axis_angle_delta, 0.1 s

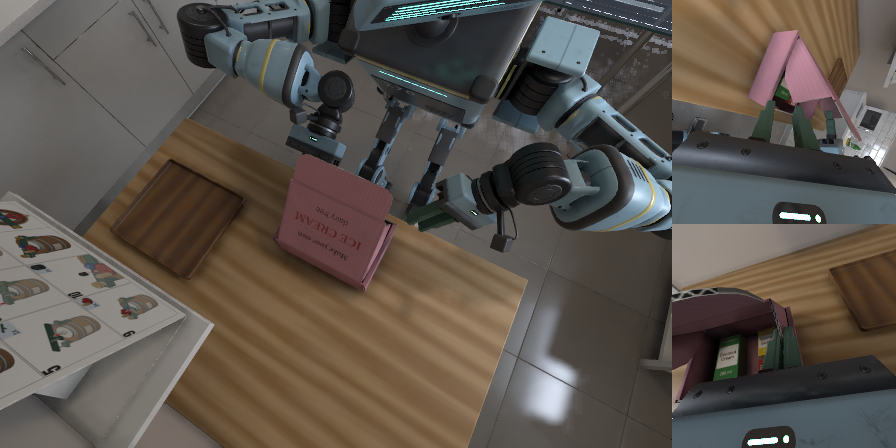R 527 -97 126, 88 2 -48, 1 -100 -3, 2. L 485 157 148, 41 -58 -70, 21 -68 70, 26. Base. Camera 738 159 717, -28 -23 -93, -50 86 -6

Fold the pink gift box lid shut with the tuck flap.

right position: 0.0 0.0 -0.1; rotation: 0.70 0.71 0.10 0.4; gripper: 0.3
left position: 0.3 -0.3 0.7; rotation: -0.76 0.65 -0.08 8.9
base: 0.0 0.0 0.0
